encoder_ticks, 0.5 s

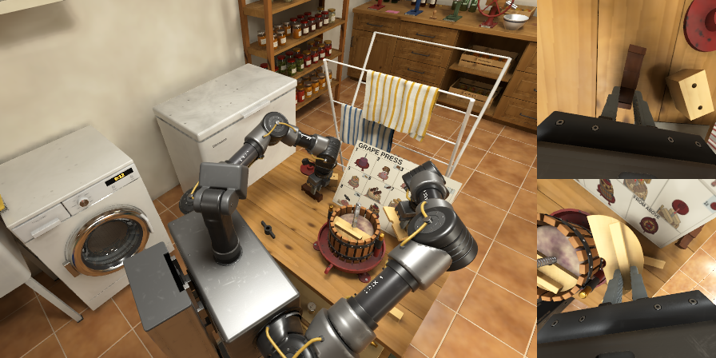R joints 118 5 -126 70 -55 38 -82, 646 -86 985, 7 17 -98, 89 -46 -1, 15. L joints 106 22 -132 77 -68 17 59, 604 336 834, -3 20 -98, 99 13 0, 24. Torso joints 649. Base. Camera -53 -415 1825, 36 64 -68, 84 -53 -6
3394,2110,614,2840,1418,2476,1112,15,3253,2302,541,2920,1269,2237,2717,24,649,0,0,2048

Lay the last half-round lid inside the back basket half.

3451,1955,547,2741,1507,2679,823,0,3253,2301,542,2919,1268,2238,2718,24,649,0,0,2048
